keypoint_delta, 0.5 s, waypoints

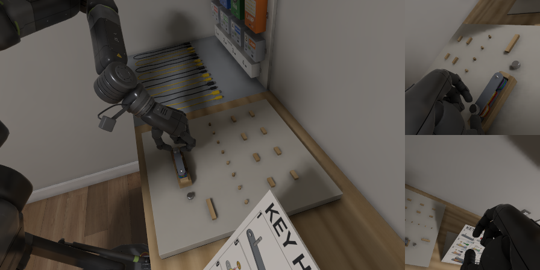R -176 -30 249, 0 100 0, 100 0 1, 11, tips 18 29 106, 17 65 108, 6 44 74, -10 40 66, -21 39 60. L -121 465 419, 0 100 0, -98 0 19, 12, tips 18 -28 107, 17 -66 108, 7 -44 74, -10 -41 63, -21 -39 59. Base. Camera 533, -8 70 71, 99 12 0

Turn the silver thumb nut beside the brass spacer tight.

R500500500495500500504500500t500499500i500500500m500500501r500501500l501500500 L499501500494499493504499507t500500500i500500500m500500500r500501502l500500501 B500500500
